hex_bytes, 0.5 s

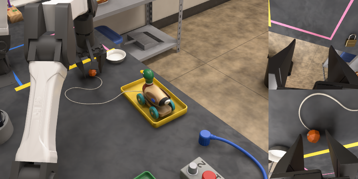R -161 564 782, -8 98 17, -90 0 -43, 52. L -248 431 1041, 4 100 1, -67 2 74, 75. Camera 578, -3 64 77, 100 4 0

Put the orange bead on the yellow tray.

7FF7FD7F67FE80C801CFC8007FF800800800800000
